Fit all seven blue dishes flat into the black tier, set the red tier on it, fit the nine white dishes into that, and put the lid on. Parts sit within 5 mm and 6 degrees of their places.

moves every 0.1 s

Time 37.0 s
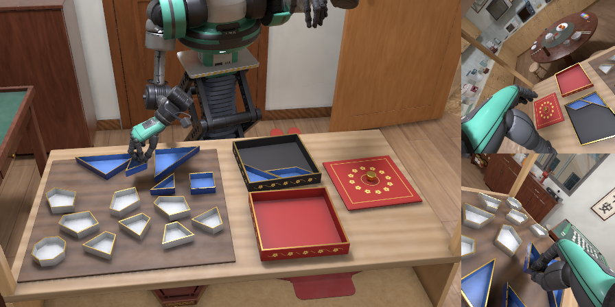C536 R436721546482598492414481453000t514539625i524550625m506554625r490540560l479540554e436715632 L552623587500600500464500593096t515512623i521394624m504394625r487393622l472396602e598625652

R532494506500480500500i498495497r500501497l500500498
R533498505500480500500
R534500505500480500500
R534500506500480500500i499495497r499501498l500501499
R533500506499480500500
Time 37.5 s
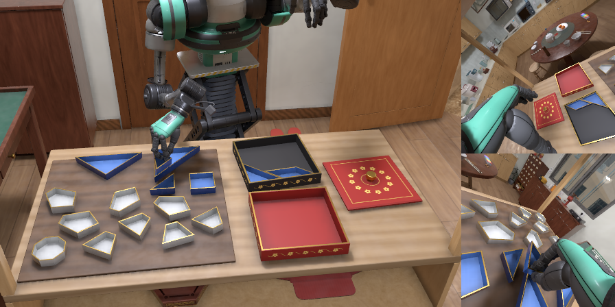C536 R454720548486598486436481426000t514539625i523550625m506554625r490541557l479540552e436717637 L552623587500600500464500593096t515512623i521394624m504394625r487393622l472396602e598625652

R533499505499480500500
R533499505500480499500i499495497m500492496r500502499l500501499e494501504
R532500505500480499500
R532500506500480500500
R533500506500479500500
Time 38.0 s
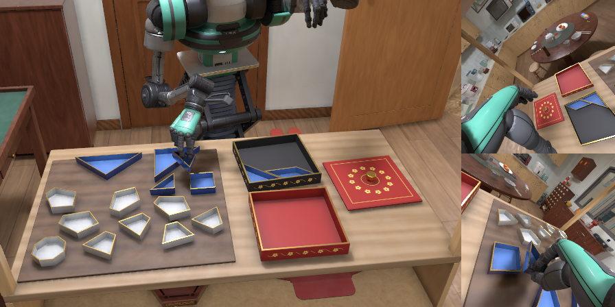C536 R469720551492598482463481409000t514539625i524550625m506554625r490543556l478542551e434717639 L552623587500600500464500593096t515512623i521394624m504394625r487393622l472396602e598625652

R533499505500480500500
R533499505500480499500
R533499505500480499500
R532499505500480499500
R532500505500480500500
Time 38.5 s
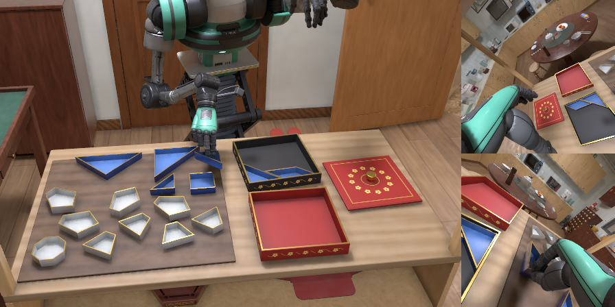C536 R488720553500598481501481402000t514539625i524550625m506554625r490543556l478542551e433717639 L552623587500600500464500593096t515512623i521394624m504394625r487393622l472396602e598625652

R533500505500480500500
R533500505500480500500t506522491i498495497
R533499504500480499500
R532499505500480499500e499496488
R532499505500480499500
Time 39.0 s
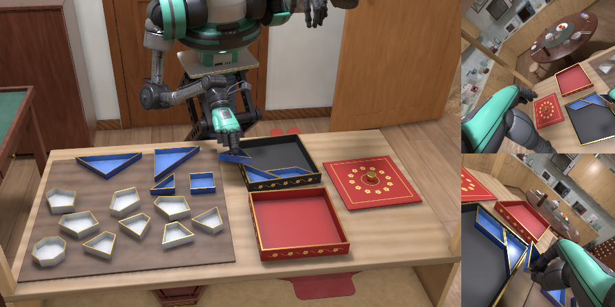C536 R505720556506598482535481408000t514539625i523550625m506554625r490543556l478542551e434716634 L552623587500600500464500593096t515512623i521394624m504394625r487393622l472396602e598625652

R532499505500480500500
R533499504500480499500
R533499504500480499500
R532499504500480499500
R533499504500480500500
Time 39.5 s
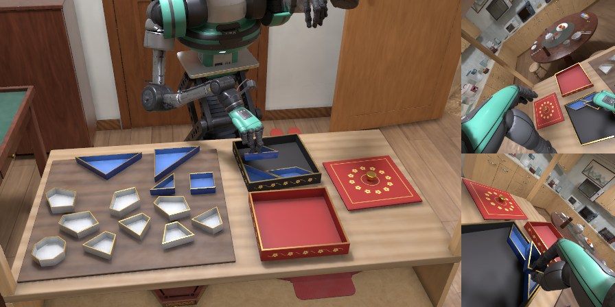C536 R523720558512598486566481427000t514539625i523550625m506554625r490543556l478542551e437713627 L552623587500600500464500593096t515512623i521394624m504394625r487393622l472396602e598625652

R532500504500480500500
R529501504500482500500
R523503503500485499500
R516508502501490499500
R509511501500495499500
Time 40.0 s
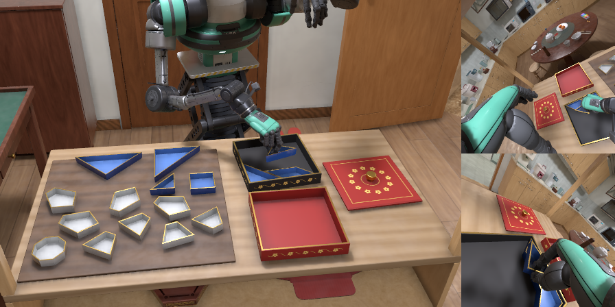C536 R535723560516598491582482446000t514539625i523550625m506554625r490543556l478542551e442710620 L552623587500600500464500593096t515512623i521394624m504394625r487393622l472396602e598625652

R504508501500498500500
hold
hold
hold
R499500500501502500500
R500501500502504501500t507523491i499495497
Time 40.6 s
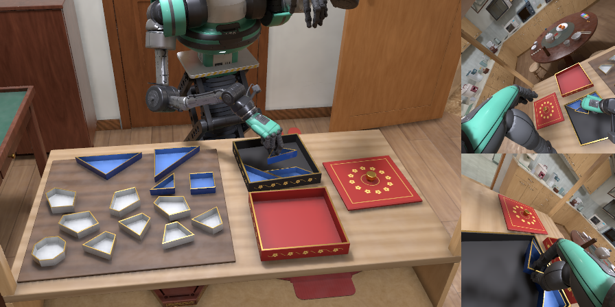C536 R536724560515598491582482445000t514539625i523550625m506554625r490543556l478542551e442710620 L552623587500600500464500593096t515512623i521394624m504394625r487393622l472396602e598625652

R500501501502507501500
R500501501502508501500
R500502501502508501500
R500502500502508501500e502499498
R500502500502507502500e499497495
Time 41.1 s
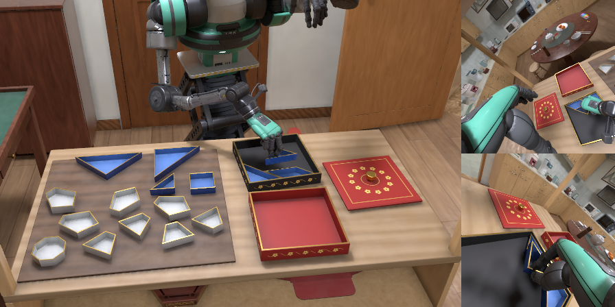C536 R536725561512599493574486434000t514539625i523550626m506554625r490543556l478542551e444710621 L552623587500600500464500593096t515512623i521394624m504394625r487393622l472396602e598625652

R500502500502506502500e499496494
R500505501
R500508500
R500512500
R500513500
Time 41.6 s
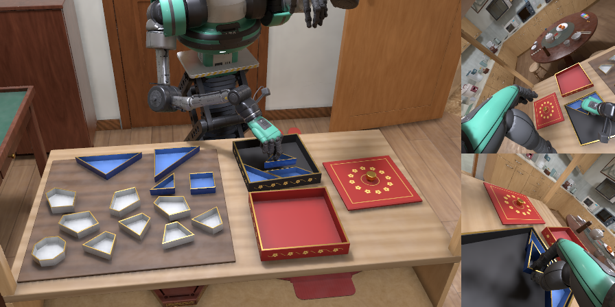C536 R536730561510599494572489431000t514539625i523550626m506554625r490543556l478542551e444710621 L552623587500600500464500593096t515512623i521394624m504394625r487393622l472396602e598625652

R500514500
R500513500
R500511498
R500507497
R500504497
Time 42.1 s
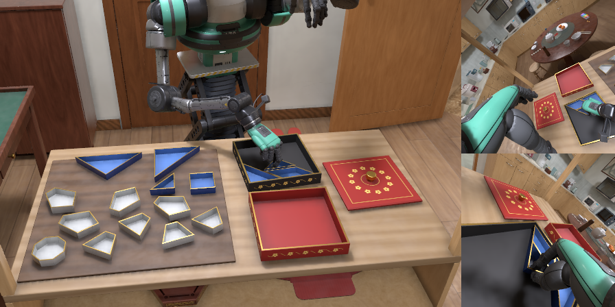C536 R536735560510599494572489431000t514539625i523550626m506554625r490543556l478542551e443711622 L552623587500600500464500593096t515512623i521394624m504394625r487393622l472396602e598625652

R500502499
R500501500
hold
hold
Rt503512496i499497499m500496498
Rt500499500i500501500m500499500
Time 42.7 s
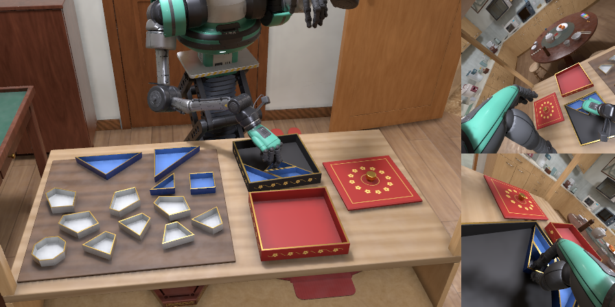C536 R536736560510599494572488431000t514539625i523550626m506554625r490543556l478542551e443711622 L552623587500600500464500593096t515512623i521394624m504394625r487393622l472396602e598625652

Rm500501500
Rt500499500i500502501m500502500
Rt501499500i500504501m500503500
Rt501499500i500507502m500503500
Rt501495499i501513500m500507500r500498504l500499503
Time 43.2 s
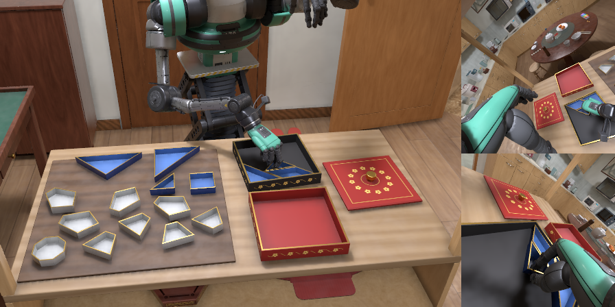C536 R536736560510599494572488431006t514535625i523554627m506558625r490543556l478542551e443711622 L552623587500600500464500593096t515512623i521394624m504394625r487393622l472396602e598625652

Rt501496499i501510499m500507500r500499503
Rt501498499m500506500r500498506l501497504
Ri500501500m500506501r500500504l501499504
R500496499r500500504
R500489499i500499500m500505502r500500502l500500503
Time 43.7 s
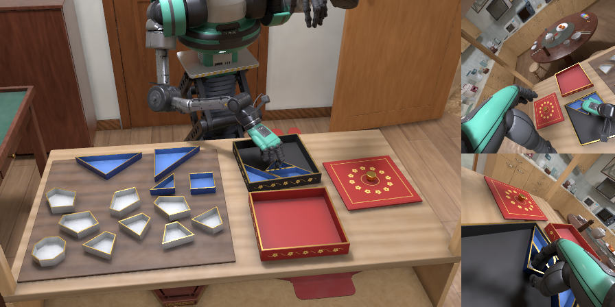C536 R536735560510599494572488431015t515533624i523561626m506565625r490541563l479539557e443711622 L552623587500600500464500593096t515512623i521394624m504394625r487393622l472396602e598625652

R498478500r500500502
R495468501m500497500l500500502
R483469502m500495500r500499501
R466480504501500501500r500499501
R452492506m500498500r500499501
